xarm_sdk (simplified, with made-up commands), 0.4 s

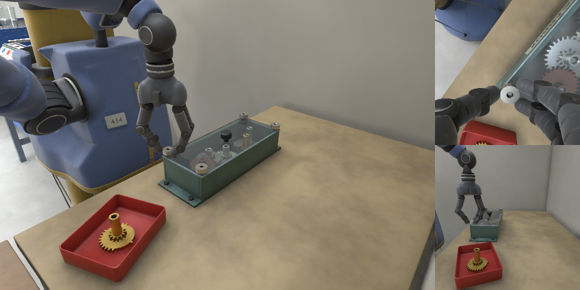R 476 -102 924, 0 -1 -100, 81 58 -1, 20, tips 0 -22 177, 15 22 178, -15 21 178. Base. Camera 1000 -501 1283, -58 65 -48, 74 67 0
arm.set_servo_cartesian([475.6, -102.5, 924.1, -179.7, 0.3, 125.6])
arm.set_gripper_position(114)
arm.move_thumb(0.0, -21.6, 176.6)
arm.move_index(15.2, 21.5, 178.4)
arm.move_middle(-15.2, 21.2, 177.9)
base.move(0.0, 0.0, 0.0)

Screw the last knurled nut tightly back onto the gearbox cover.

arm.set_servo_cartesian([478.0, -103.9, 925.5, -179.8, 0.2, 170.9])
arm.set_gripper_position(169)
arm.move_thumb(0.0, -26.2, 176.6)
arm.move_index(15.2, 25.5, 178.4)
arm.move_middle(-15.2, 25.7, 177.8)
base.move(0.1, -0.1, 0.0)
